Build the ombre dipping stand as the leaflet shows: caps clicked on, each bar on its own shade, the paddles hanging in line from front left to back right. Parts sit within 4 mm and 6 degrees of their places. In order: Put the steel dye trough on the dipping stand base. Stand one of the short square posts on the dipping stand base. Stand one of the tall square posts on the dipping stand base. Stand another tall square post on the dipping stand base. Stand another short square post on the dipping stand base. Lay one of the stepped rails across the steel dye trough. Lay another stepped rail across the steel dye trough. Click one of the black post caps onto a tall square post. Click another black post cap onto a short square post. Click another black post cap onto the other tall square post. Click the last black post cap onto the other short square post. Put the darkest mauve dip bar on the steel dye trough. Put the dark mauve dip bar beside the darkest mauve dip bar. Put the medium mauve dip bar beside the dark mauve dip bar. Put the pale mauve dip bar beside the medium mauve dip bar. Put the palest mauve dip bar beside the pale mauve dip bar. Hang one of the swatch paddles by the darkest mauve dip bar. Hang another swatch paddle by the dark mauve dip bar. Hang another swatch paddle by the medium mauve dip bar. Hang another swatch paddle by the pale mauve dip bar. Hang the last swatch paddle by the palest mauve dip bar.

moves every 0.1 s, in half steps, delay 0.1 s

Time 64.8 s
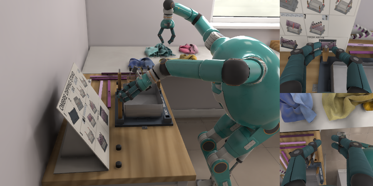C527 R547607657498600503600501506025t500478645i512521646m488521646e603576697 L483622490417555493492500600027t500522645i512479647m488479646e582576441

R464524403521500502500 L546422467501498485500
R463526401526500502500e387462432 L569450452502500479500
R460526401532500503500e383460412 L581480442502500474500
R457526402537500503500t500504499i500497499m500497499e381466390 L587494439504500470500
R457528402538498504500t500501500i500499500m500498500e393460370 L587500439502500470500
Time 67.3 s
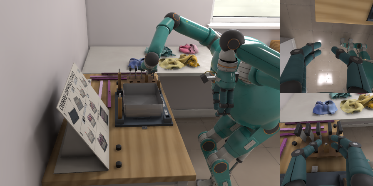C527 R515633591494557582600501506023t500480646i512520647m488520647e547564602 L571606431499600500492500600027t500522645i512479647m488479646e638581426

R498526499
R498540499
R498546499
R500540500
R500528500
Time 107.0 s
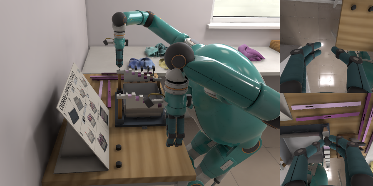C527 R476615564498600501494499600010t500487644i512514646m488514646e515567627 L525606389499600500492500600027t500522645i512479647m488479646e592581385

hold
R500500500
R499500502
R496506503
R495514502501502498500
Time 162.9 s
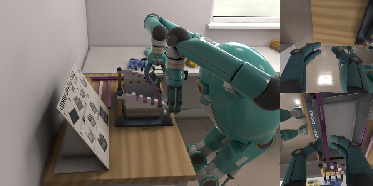C527 R522620529496600499400496502021t500480646i512518647m488518647e521566602 L530605432500600500492500600027t500523646i512478647m488479646e589574395

R464482598498544499500e536496592
R463486600500546500500
R459490598500546500500
R457490595500546500500
R454490596500544500500
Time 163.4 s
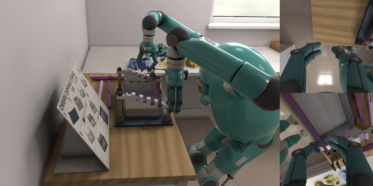C527 R511616556497600499410497544021t500480646i512518647m488518647e531566626 L530605432500600500492500600027t500523646i512478647m488479646e589574395

R452490595500544500500e541506557
R449490593500544500500e537504546
R448490590500544500500e532508539
R448496590498542499500e527510531
R446504589500542500500
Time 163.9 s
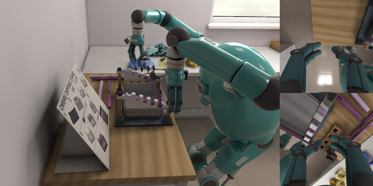C527 R497613582497600499436499577021t500480646i512518647m488518647e541568641 L530605432500600500492500600027t500523646i512478647m488479646e589574395

R446524585500540500500
R447544579500536500500
R450562569500532500500
R454572560500530500500
R459578555500528500500
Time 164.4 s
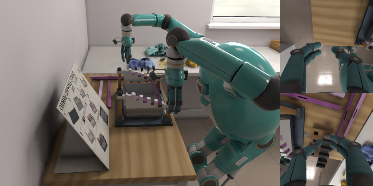C527 R483624604498600498466501594021t500480646i512518647m488518647e545574647 L530605432500600500492500600027t500523646i512478647m488479646e589574395

R460580554502526501500e493520501
R461578550502524501500
R464570545500522500500
R474554534500516500500
R485536521500508500500
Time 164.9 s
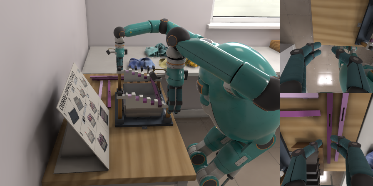C527 R472644618499600499489501599021t500480646i512518647m488518647e542581647 L530605432500600500492500600027t500523646i512478647m488479646e589574395

R494518508499504502500
hold
R500500500502500501500
R500498500
hold
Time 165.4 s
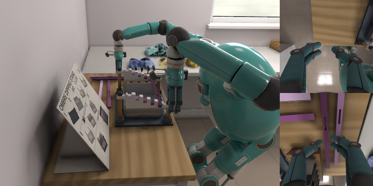C527 R470648619498600499492501600021t500480646i512518647m488518647e541583647 L530605432500600500492500600027t500523646i512478647m488479646e589574395

R500502500
R500520500
R500538500
R500544500
R501540498
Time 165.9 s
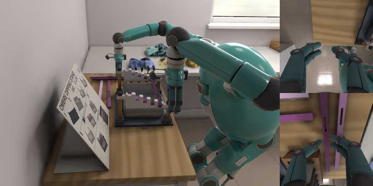C527 R470653619498600499492501600021t500480646i512518647m488518647e541584647 L530605432500600500492500600027t500523646i512478647m488479646e589574395

R501522498
R500508500
hold
Rt500504500i500496500m500495500
Rt500505500i500495500
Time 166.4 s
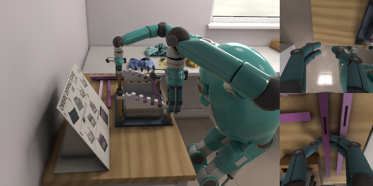C527 R470657619498600499492501600021t500480646i512518647m488518647e540586647 L530605432500600500492500600027t500523646i512478647m488479646e589574395

Rt500505500i500495500m500494500
Rt500505500i500495500m500495500
Rt500504499i500497499m500497499
Rt500510496i500493497m500493497
Rt500515492i500489495m500488494
Rt500516492i500489495
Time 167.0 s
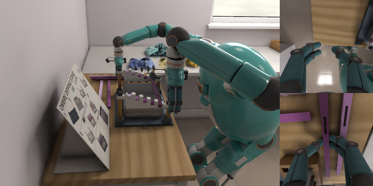C527 R470657619498600499492501600012t500485646i512514647m488514647e540586647 L530605432500600500492500600027t500523646i512478647m488479646e589574395

Rt500516493i500487495m500486495
hold
hold
R500482500
R500460500
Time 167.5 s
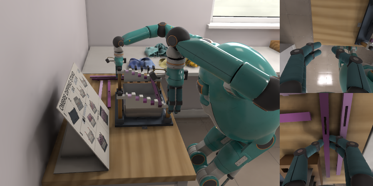C527 R470657619498600499492501600010t500486645i512513646m488513647e540586647 L530605432500600500492500600027t500523646i512478647m488479646e589574395

R498434499
R500414500
R503400495500496500500e507462495
R507398486500492500500
R517406466500484500500
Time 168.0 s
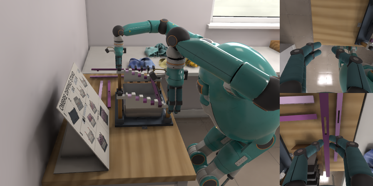C527 R471638619498600499490501600010t500486645i512513646m488513647e542580646 L530605433500600500492500600027t500523646i512478647m488479646e589574395

R527420446500474500500
R532432431500466500500
R538442421500460500500
R541454415500458500500
R542464412500456500500e488478478
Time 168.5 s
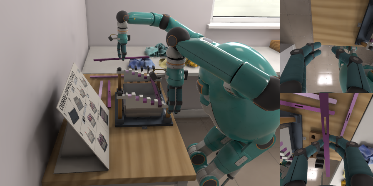C527 R479617603497600499465500593010t500486645i512513646m488513647e542573644 L530605432500600500492500600027t500523646i512478647m488479646e589574395

R544478408500454500500e486478475
R545490406500454500500
R545498406500452500500
R546504404500452500500
R546508404500454500500
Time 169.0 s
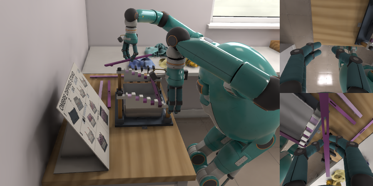C527 R491612578497600499428498569010t500486645i512513646m488513647e537568637 L530605432500600500492500600027t500523646i512478647m488479646e589574395

R547510407500454500500e472490454
R547510407500452500500e471488447
R545510406500452500500e468494444
R546510404500452500500e467496436
R545514406500454500500e469498433
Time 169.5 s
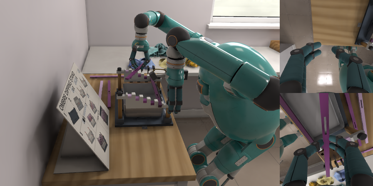C527 R504614552496600499405497530010t500486645i512513646m488513647e529566623 L530605433500600500492500600027t500523646i512478647m488479646e589574395

R541520413500458500500e472502432
R537528427500464500500e475508438
R524534452500476500500e482512460
R510532480499488502500
R503518495
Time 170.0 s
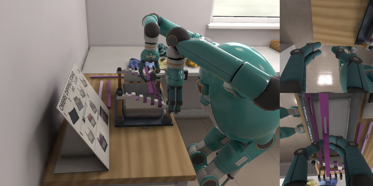C527 R514621531496600499400496495010t500486645i512513646m488513647e522567606 L530605432500600500492500600027t500523646i512478647m488479646e589574395

hold
R500500500
hold
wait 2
R500502500501500498500
R498506499503500499500
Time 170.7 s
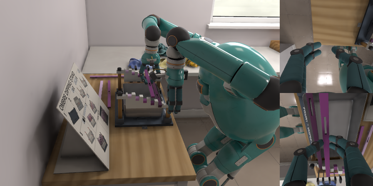C527 R515623530496600498400496493010t500486645i512513646m488513647e521568606 L530605432500600500492500600027t500523646i512478647m488479646e589574395

R498510499
R500512500
R499512502
R499510502500498500500
R500510500
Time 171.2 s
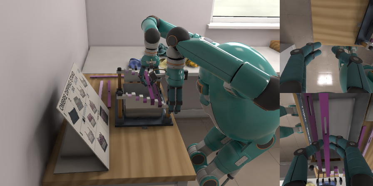C527 R514626530496600499400496493010t500486645i512513646m488513647e520569605 L530605432500600500492500600027t500523646i512478647m488479646e589574395

R501510498
R500512500i500488496m500486494
R500512500
R500510500
R500510500
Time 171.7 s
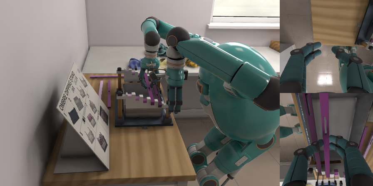C527 R514629530496600499400496493010t500486645i512513647m488513647e520571605 L530605432500600500492500600027t500523646i512478647m488479646e589574395

R500508500
R500504500
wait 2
Rt500508497i500494498m500493497
Rt500500501i500499500m500499500
Rt500498500i500501500m500501500
Rt500497500i500503500m500503500
Rt500497499i500504500m500504500
Rt500497500i500504500m500504500
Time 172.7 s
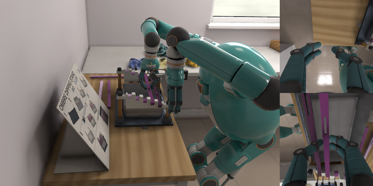C527 R514630530496600499400496493015t500483646i512515647m488515647e519572605 L530605432500600500492500600027t500523646i512478647m488479646e589574395

Rt500498500m500504500
R500500500m500502500
hold
hold
R499482502
R496462504
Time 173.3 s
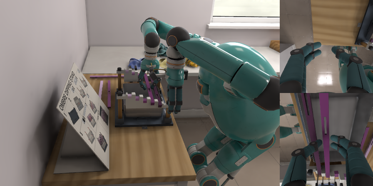C527 R514631530496600499400496492021t500480645i512519647m488519647e519572605 L530605432500600500492500600027t500523646i512478647m488479646e589574395

R480444517
R462436530e516474522
R442448549501500498500e517484533
R426470561e512500538
R421482568501500498500
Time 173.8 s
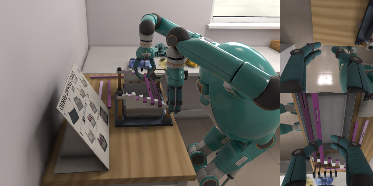C527 R506617537496600499400496492021t500480646i512519647m488519647e523567610 L530605432500600500492500600027t500523646i512478647m488479646e589574395

R419482567
R419484567500498500500
R421484568500498500500t500498500i500502500m500501500
R420488569
R418494569501500498500
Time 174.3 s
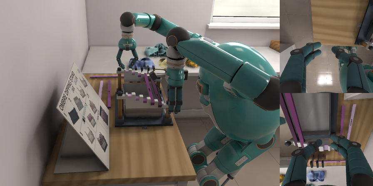C527 R484612555498600499400498491022t500480646i512519647m488519647e524570618 L530605432500600500492500600027t500523646i512478647m488479646e589574395

R419502567
R423514564
R436542555e491516495
R450570542500498500500
R473592522
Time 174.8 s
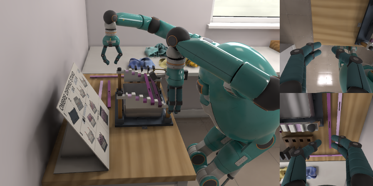C527 R463615574499600499400499492025t500478646i512521647m488520647e523574617 L530605432500600500492500600027t500523646i512478647m488479646e589574395

R489602508
R499600502
R500590500
R500570500
R501544498
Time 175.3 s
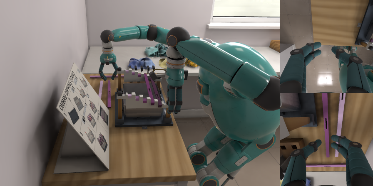C527 R459641577499600499400499491025t500478646i512521647m488520647e521586620 L530605432500600500492500600027t500523646i512478647m488479646e589574395

R501520498
R500506500
hold
hold
R501510498
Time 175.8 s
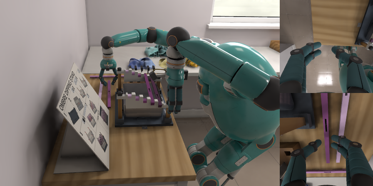C527 R459647577499600499400499491025t500478646i512521647m488520647e521589621 L530605432500600500492500600027t500523646i512478647m488479646e589574395

R499522497499500502500
R499534497
R500538500
R500534500
R500524500
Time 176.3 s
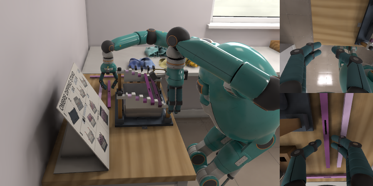C527 R459654576498600499400498491025t500478646i512521647m488520647e520592621 L530605432500600500492500600027t500523646i512478647m488479646e589574395

R500512500
hold
hold
Rt500504500i500495500m500495500
Rt500505500i500494500m500494500
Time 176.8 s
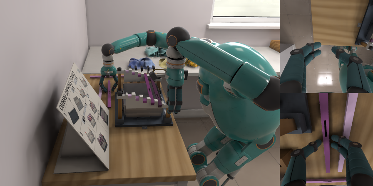C527 R459657576498600499400498491025t500478646i512521647m488520647e520593621 L530605432500600500492500600027t500523646i512478647m488479646e589574395

Rt500505500i500494500m500494500
Rt500505500i500494499m500494499
Rt500505500i500495499
Rt500503499i500497499
Rt500509496i500493497m500492497
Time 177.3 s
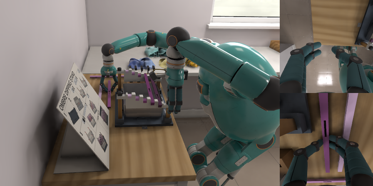C527 R459657576498600499400498491013t500484646i512514647m488514647e520593621 L530605432500600500492500600027t500523646i512478647m488479646e589574395

Rt500515493i500489495m500488495
Rt500516493i500488495m500487495
Ri500487495m500486495
hold
Rm500487495
hold
R500496500
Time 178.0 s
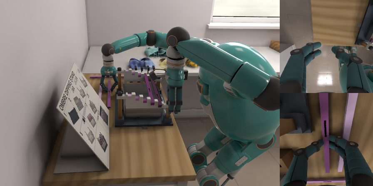C527 R459657576498600499400498491010t500485645i512513646m488513647e520593621 L530605432500600500492500600027t500523646i512478647m488479646e589574395

R501482498
R501464498
R500438500
R500416500e505454498
R504402496
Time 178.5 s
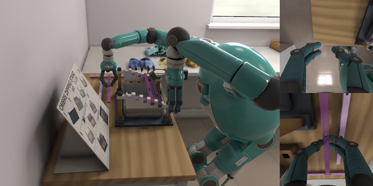C527 R459647576498600499400498491010t500485645i512513646m488513647e521590621 L530605432500600500492500600027t500523646i512478647m488479646e589574395

R512398490
R519398485
R522402482
R527404478
R531406475499502502500
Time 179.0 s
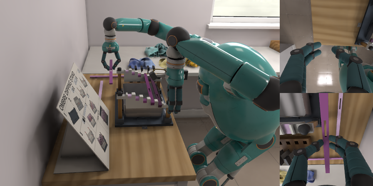C527 R464619573498600499400498491010t500485645i512513646m488513647e523577619 L530605433500600500492500600027t500523646i512478647m488479646e589574395

R541414467
R553430457
R564460445e512468495
R572490438497502501500e508482502
R574518439e505496507
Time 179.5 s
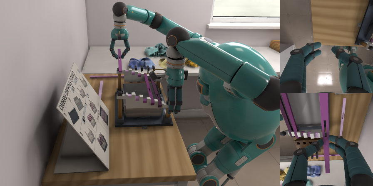C527 R478602561496600498400496492010t500485645i512513646m488513647e525567617 L530605432500600500492500600027t500523646i512478647m488479646e589574395

R573536440
R573542440497502501500
R571546439
R565546446
R557546453498502499500
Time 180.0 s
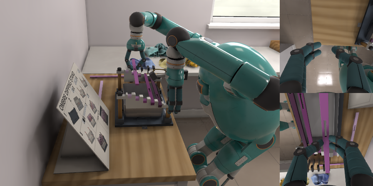C527 R498612544495600496400495493010t500485645i512513646m488513647e525567616 L530605432500600500492500600027t500523646i512478647m488479646e589574395

R539540468
R520530483
R505516494
hold
R500500500
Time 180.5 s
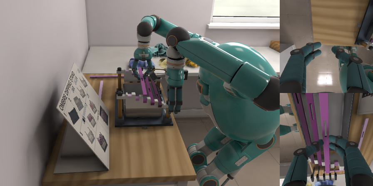C527 R506620538496600496400495494010t500485645i512513646m488513647e523570613 L530605432500600500492500600027t500523646i512478647m488479646e589574395

hold
R500500500
R499504502497498501500t500516493i500489496
R496508503
R496510503498498499500
R497510501
R500510500
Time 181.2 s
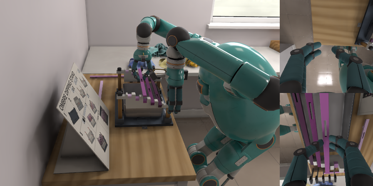C527 R505622538496600494400496493010t500485645i512513647m488513647e523571614 L530605433500600500492500600027t500523646i512478647m488479646e589574395

R500512500
R500512500
R500510500e502496501
R500510500
R500510500
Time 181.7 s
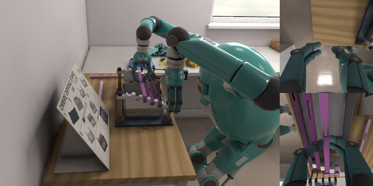C527 R505625538496600494400496493010t500485645i512513647m488513647e522572614 L530605432500600500492500600027t500523646i512478647m488479646e589574395

R500512500
R500510500
R500506500
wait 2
Rt500508497i500494498m500493498
Rt500500501i500499500m500499500
Rt500498500i500502500m500501500
Rt500497500i500503500m500503500
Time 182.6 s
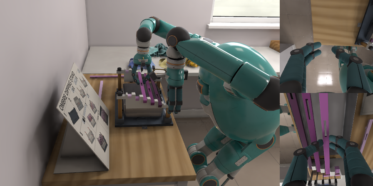C527 R505627538496600494400495493012t500484646i512514647m488513647e522573615 L530605432500600500492500600027t500523646i512478647m488479646e589574395

Rt500497499i500504499m500504499
Rt500497500m500504500
Rt500499500i500503500m500504500
Rt500499500
hold
hold
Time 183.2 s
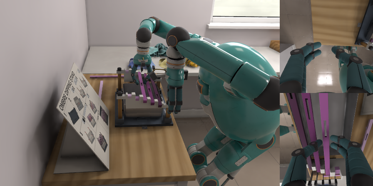C527 R505628538496600494400496493021t500480645i512518646m488519647e522573615 L530605432500600500492500600027t500523646i512478647m488479646e589574395

R500484500
R498464504
R494444517500508500500
R486434533500518500500
R475452559499530497500
